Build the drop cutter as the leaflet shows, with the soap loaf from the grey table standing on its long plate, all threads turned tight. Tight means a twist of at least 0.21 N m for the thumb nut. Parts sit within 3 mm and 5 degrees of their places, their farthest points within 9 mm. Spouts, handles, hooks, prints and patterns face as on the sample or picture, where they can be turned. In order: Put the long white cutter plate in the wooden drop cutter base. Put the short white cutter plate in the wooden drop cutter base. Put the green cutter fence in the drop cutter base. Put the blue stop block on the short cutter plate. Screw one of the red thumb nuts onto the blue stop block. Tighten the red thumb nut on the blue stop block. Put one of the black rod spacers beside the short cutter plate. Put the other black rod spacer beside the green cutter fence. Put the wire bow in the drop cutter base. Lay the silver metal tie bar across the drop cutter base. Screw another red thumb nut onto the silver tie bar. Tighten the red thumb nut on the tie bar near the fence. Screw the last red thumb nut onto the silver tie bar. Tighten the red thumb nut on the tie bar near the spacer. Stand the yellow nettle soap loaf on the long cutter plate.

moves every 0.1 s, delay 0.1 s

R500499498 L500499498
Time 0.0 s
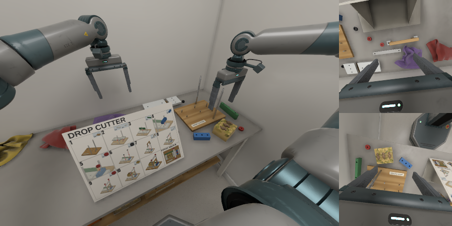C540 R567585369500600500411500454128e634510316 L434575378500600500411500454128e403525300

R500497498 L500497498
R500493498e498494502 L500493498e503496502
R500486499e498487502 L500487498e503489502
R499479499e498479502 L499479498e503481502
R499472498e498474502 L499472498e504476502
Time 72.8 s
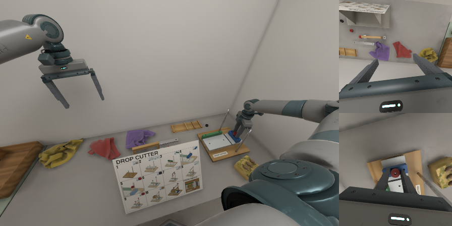C540 R627669390500600499508499400040e645559317 L407575359500600500411500454128e375526281

R499498499500424500500
R499499499500423500500
R499499499500423500500
R499499499500423501500
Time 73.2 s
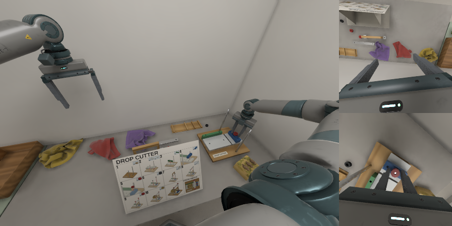C540 R626669390500600499578499438040e645559318 L407575359500600500411500454128e375526281

R499499499500427501500
R499499499500446501500
R499498499501468500500
hold
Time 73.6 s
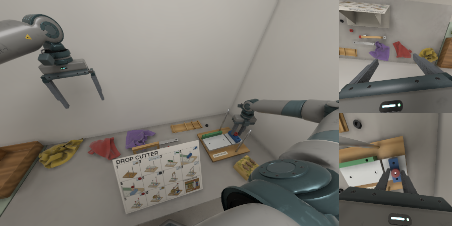C540 R626669390500600499600500505040e645559318 L407575359500600500411500454128e375526281

hold
R500499498500499500500
hold
hold
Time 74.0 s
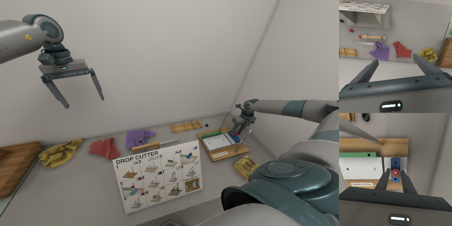C540 R626669390500600500599500512040e645559317 L407575359500600500411500454128e375526281

R500499499500505500481
R500498499500513500500
R500498499500532500500
R500498499500551500500
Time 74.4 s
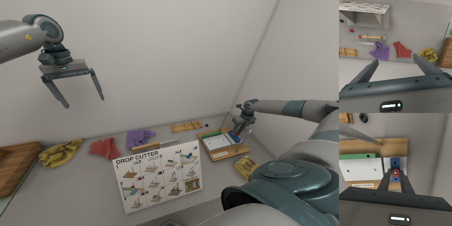C540 R626669390500600500600500500031e645559318 L407575359500600500411500454128e375526281

R500498499500565500500
R500498499500572500500
R501498499500574500500
R501498498500576500500
